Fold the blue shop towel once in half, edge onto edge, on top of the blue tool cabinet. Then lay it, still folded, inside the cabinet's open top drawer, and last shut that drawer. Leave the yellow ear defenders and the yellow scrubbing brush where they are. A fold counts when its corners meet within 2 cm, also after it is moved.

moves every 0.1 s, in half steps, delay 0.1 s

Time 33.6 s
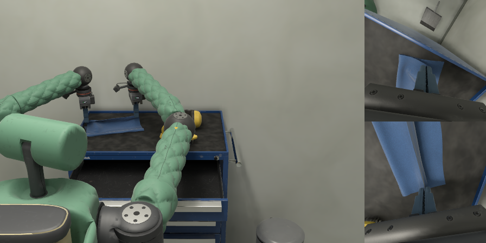C524 R443710740500600503476497597002e494671622 L386710726500600500476500597002e313668622

R496524517507500501500 L495520513
R501514506 L498512505
R502500499
R502494495502500499500
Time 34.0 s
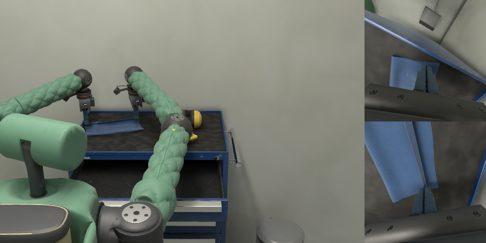C524 R442715745499600508476492597002e492674623 L385714730500600500476500597002e315671623

hold
hold
R501506508 L497508508e539510509
R498516516 L494516516
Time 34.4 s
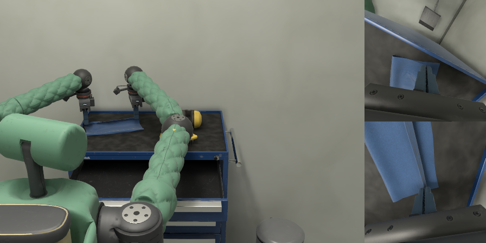C524 R442714745499600509476491597002e492674623 L385714730500600500476500597002e315671623

R496520517 L493518518
R499516512 L493516514
R499512507 L495512509
R499510503 L496508506
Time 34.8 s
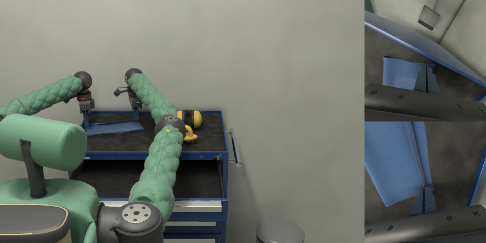C524 R441718749499600508476492597002e485675624 L384718734500600500476500597002e318672624

R500506500 L496504502
R503502497500500500512 L499502498500500500512
hold
hold
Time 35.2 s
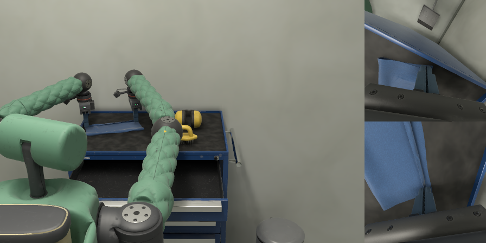C524 R441720750499600508476492597008e482676624 L384720735500600500476500597002e319673624

hold
R500492496 L501494497
R498480501 L499484503
R495466504500500500511 L497470508500500500508
